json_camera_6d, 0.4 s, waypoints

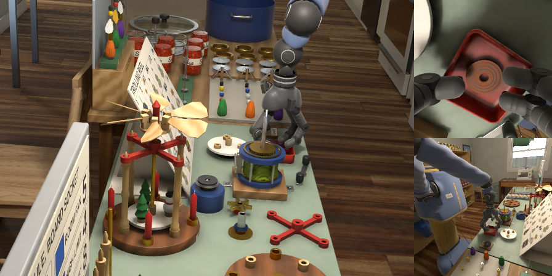R 186 22 1858, -7 91 41, 87 -14 47, 37, tips 0 -30 159, 15 29 160, -15 29 161. Base. Camera 807, 7 -91 -41
{"arm": {"position": [0.186, 0.022, 1.858], "rotation": [-0.482, -0.394, 0.783, 0.873, -0.142, 0.467], "gripper": 0.037, "thumb": [0.000, -0.030, 0.159], "index": [0.015, 0.029, 0.160], "middle": [-0.015, 0.029, 0.161]}, "base": [0.000, 0.000, 0.000]}

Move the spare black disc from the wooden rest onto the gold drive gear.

{"arm": {"position": [0.184, -0.022, 1.861], "rotation": [-0.426, -0.408, 0.808, 0.902, -0.118, 0.416], "gripper": 0.045, "thumb": [0.000, -0.034, 0.159], "index": [0.015, 0.033, 0.160], "middle": [-0.015, 0.033, 0.161]}, "base": [0.000, 0.000, 0.000]}
